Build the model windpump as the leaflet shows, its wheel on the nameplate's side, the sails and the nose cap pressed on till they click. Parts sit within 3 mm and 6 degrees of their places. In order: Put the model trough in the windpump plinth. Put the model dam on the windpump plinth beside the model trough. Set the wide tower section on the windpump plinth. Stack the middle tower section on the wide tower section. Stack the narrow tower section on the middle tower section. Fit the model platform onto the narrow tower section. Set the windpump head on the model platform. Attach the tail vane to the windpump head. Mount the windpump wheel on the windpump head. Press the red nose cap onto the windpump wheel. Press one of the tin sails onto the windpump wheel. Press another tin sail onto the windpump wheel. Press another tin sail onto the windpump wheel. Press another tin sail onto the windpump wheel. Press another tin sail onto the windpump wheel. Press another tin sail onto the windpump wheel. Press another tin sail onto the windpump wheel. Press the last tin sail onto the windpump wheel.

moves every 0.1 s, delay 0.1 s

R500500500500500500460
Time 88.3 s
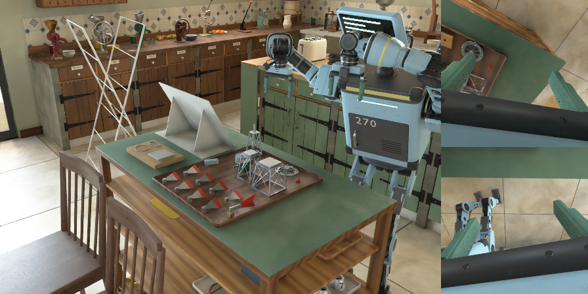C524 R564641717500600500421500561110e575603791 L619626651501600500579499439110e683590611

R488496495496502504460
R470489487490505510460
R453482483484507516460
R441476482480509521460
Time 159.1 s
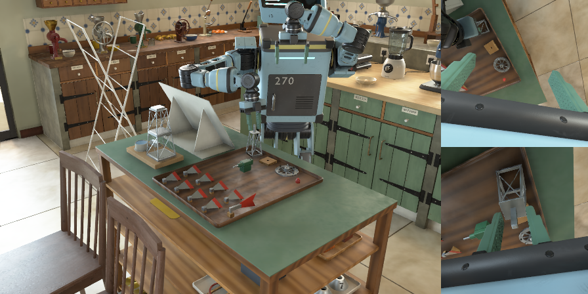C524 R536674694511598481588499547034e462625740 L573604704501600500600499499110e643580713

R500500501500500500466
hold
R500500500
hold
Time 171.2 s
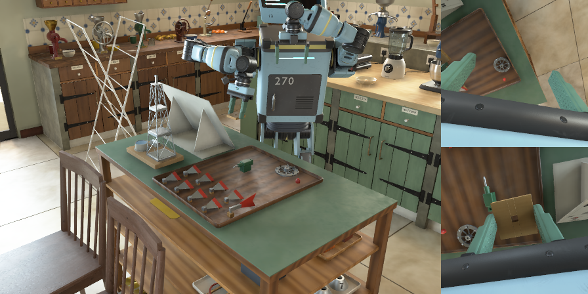C524 R508647674481597483434501575055e465595739 L573604704501600500600499499110e643580713

R449457503
R449458503e486492525
R448458503500501501500
R447458503
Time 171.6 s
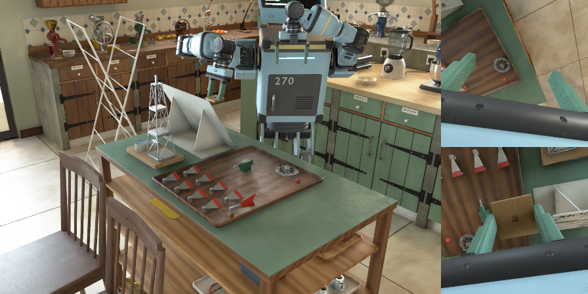C524 R486628676482597483435501576055e458592750 L573604704501600500600499499110e643580713

R447459503
R446460503500501500500
R445461503
R444462504500501501500
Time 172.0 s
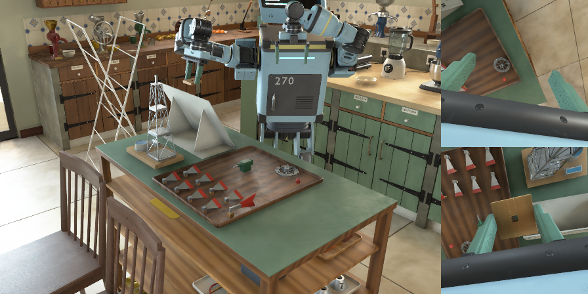C524 R462611677482597483436502576055e457590755 L573604704501600500600499499110e643580713

R444464504e505484500
R442469503500501501500
R442477503
R455497503
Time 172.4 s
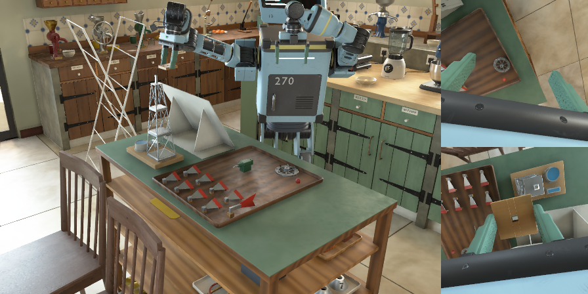C524 R438598679483597483436502577055e460584753 L573604704501600500600499499110e643580713

R471514501500501502500
R486515500
hold
hold
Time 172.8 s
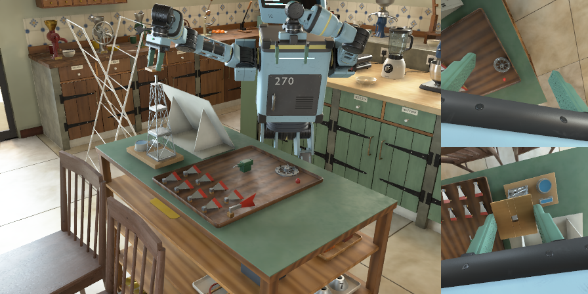C524 R430602679481597484437501577055e459586754 L573604704501600500600499499110e643580713

hold
hold
hold
hold
R500500499
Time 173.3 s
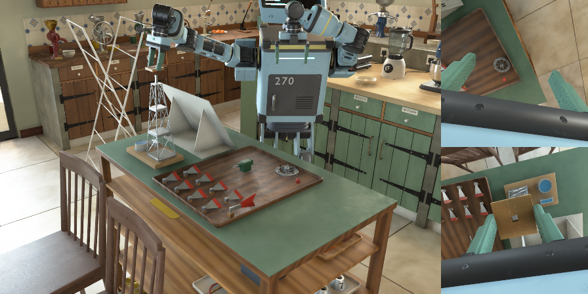C524 R430602679481597483437501577055e459586754 L573604704501600500600499499110e643580713

hold
hold
hold
R500504502
R501507504500499500500
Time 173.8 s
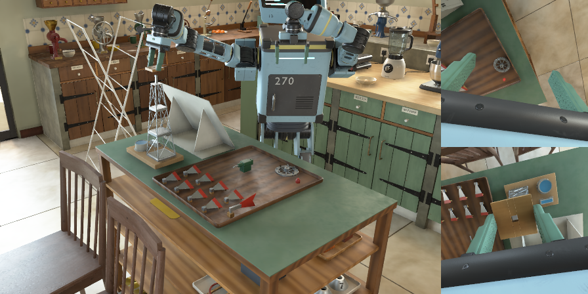C524 R430602679481597483437501577055e458586754 L573604704501600500600499499110e643580713

R501508505499499500500
R501507504
R500508502
R500508501
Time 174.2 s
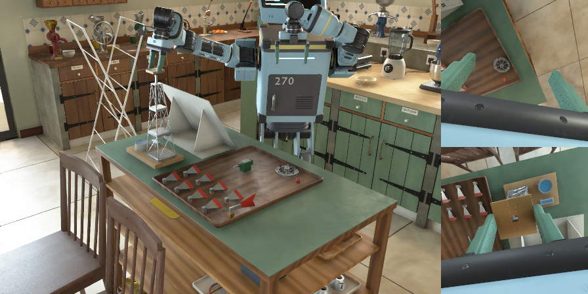C524 R431605681481596482436501577055e456588757 L573604704501600500600499499110e643580713

R500507500
R500506500
R501506500
R500506500
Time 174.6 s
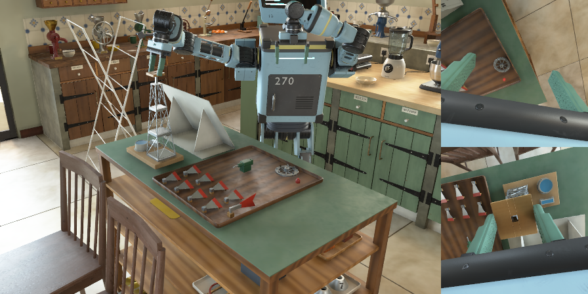C524 R431608681481597482436501577055e455590758 L573604704501600500600499499110e643580713

hold
hold
hold
hold
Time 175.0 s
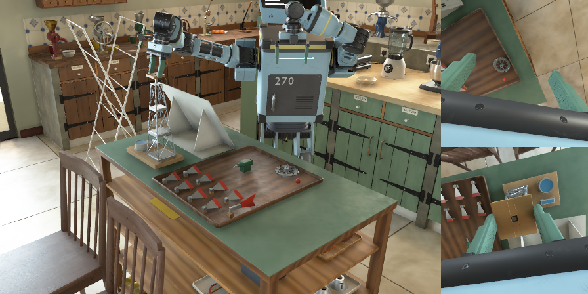C524 R431610681481597482436501577055e455591758 L573604704501600500600499499110e643580713

hold
hold
hold
R500500501
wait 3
R500506500
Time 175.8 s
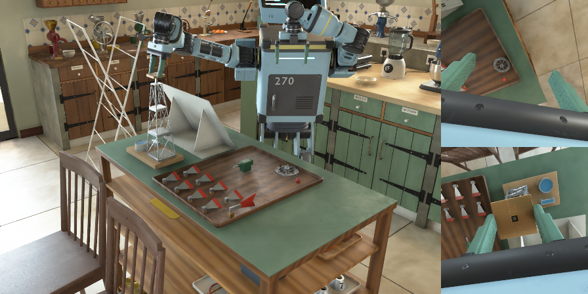C524 R431610681481597482436501577055e454591758 L573604704501600500600499499110e643580713

R500512500
R500515500
R500514500
R500511500
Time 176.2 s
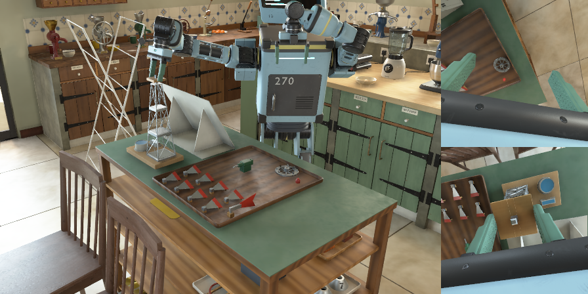C524 R431615681481597482436501577055e453594760 L573604704501600500600499499110e643580713

R500508500
hold
hold
hold
R500502500500499500513
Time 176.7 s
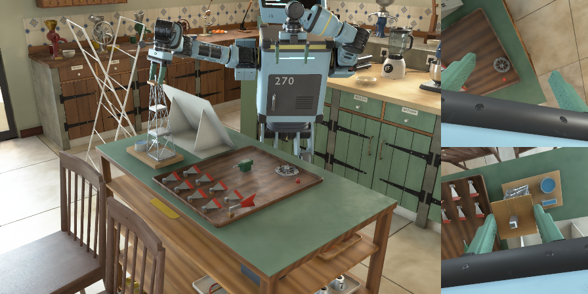C524 R431617681481597482436502577055e452595760 L573604704501600500600499499110e643580713

hold
hold
hold
hold
hold
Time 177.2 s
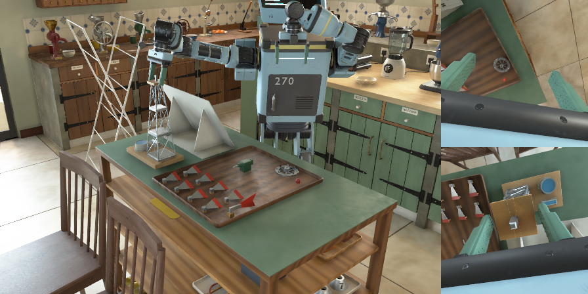C524 R431617681481596482436502576068e452595761 L573604704501600500600499499110e643580713

R502489502
R505479503500501499500
R509472504501503498500
R515473503502506496482
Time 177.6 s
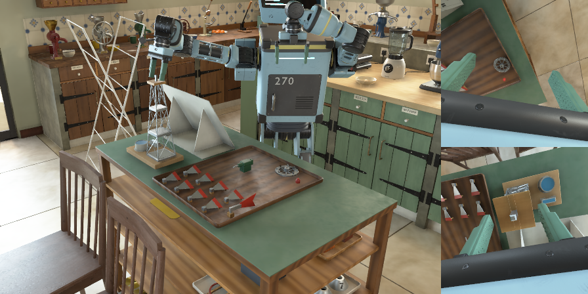C524 R433610682482597483437502578068e454592759 L573604704501600500600499499110e643580713

R529483497503515491500e512483486
R543496491505525485500
R554504486507530484500
R561509483508531485500e518491475
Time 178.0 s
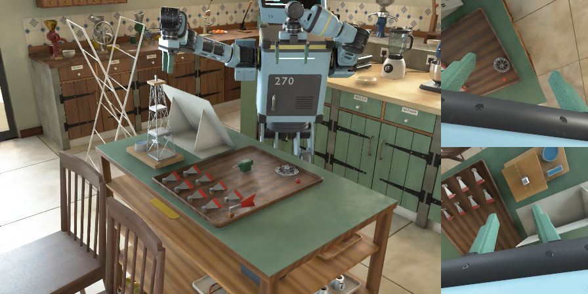C524 R450606679497600493465505594050e460586751 L573604704501600500600499499110e643580713

R563511483509532487500e519491475
R562511484510533488500e519495476
R560513484511533490500
R558515483512533492500
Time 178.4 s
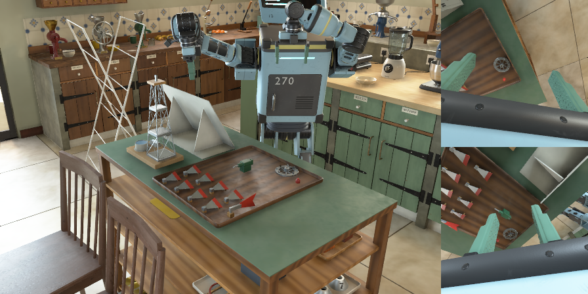C524 R476611672514599507512492599050e468584741 L573604704501600500600499499110e643581713

R555514484512533493500
R550516485513533495500
R545518487514533498500
R542520487514533500500
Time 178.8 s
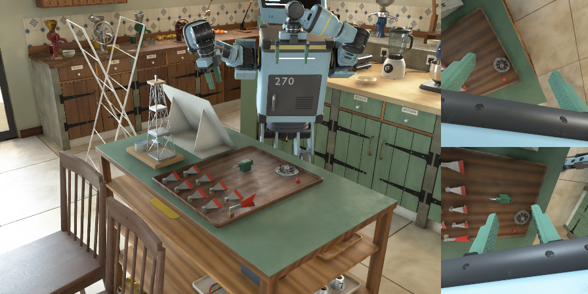C524 R498618666526595517555471578050e477586731 L573604704501600500600499499110e643580713

R537522488514533501500e517506484
R533524488514533502500e517506485
R528527489514533504500e515508487
R524532489514532505500e514511487
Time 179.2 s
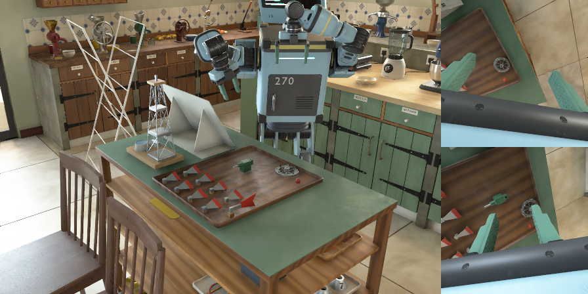C524 R513628661533592523585461535050e484589724 L573604704501600500600499499110e643580713

R519535489513532507500
R514538490512533508500
R510542491512533509500
R507547491511532510500
